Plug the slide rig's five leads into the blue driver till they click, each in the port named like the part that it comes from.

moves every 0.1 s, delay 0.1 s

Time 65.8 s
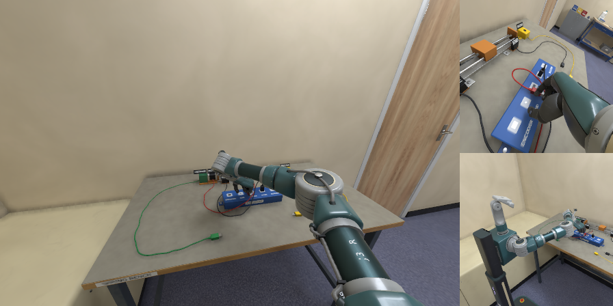C523 R515614400494597525597500525016t515525624i515568625m507543574r490540566l478539559e552559322 E483523

R496493498
R499488498
R505486498
R511486498
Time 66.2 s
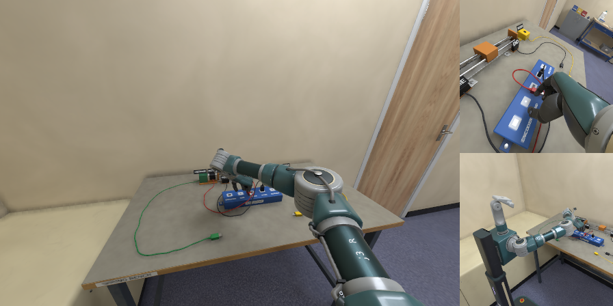C523 R515610400494596526597500525016t515525624i515568625m507543574r490540566l478539559e553557322 E483523

R516488497
R518490497
R512494498
hold
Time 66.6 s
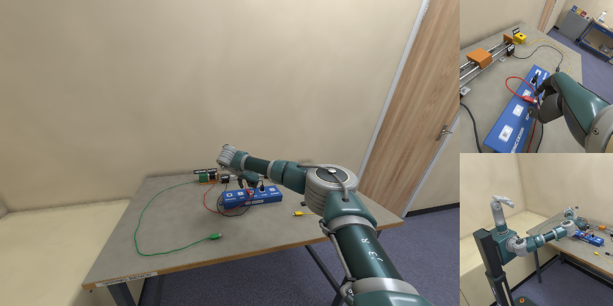C523 R522606399494596525597500525016t515525624i515568625m507543574r490540566l478539559e558556321 E483523

hold
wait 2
R500499498
hold
hold
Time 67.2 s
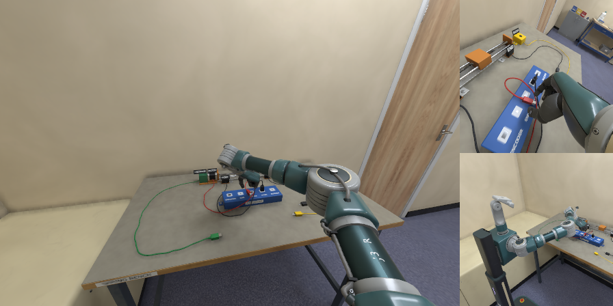C523 R522606399494597525597500525016t515525624i515568625m507543574r490540566l478539559e558556320 E483523

R497504500500498500500
R495509501500496500500
R494513502500495500500
R494513502500495500500
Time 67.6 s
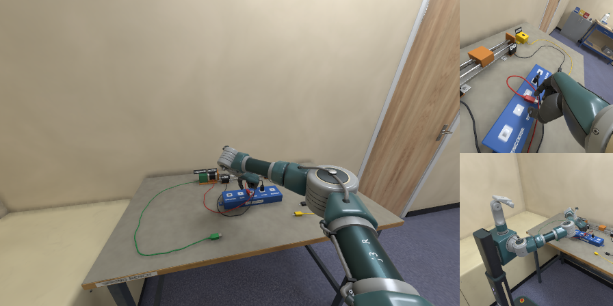C523 R520609400493597525596500529016t515525624i515568625m507543574r490540566l478539559e558556321 E483523

R496511501
R498509499
R500506498
R500503498
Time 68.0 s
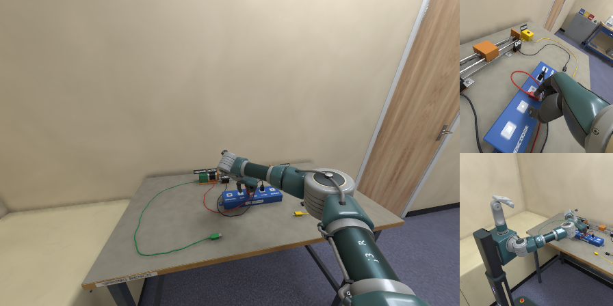C523 R519614401492597525595500532015t515525624i515568625m507543574r490540566l478539559e557559321 E483523

Ri500501501
R499502499
hold
hold
R498502498i499502501
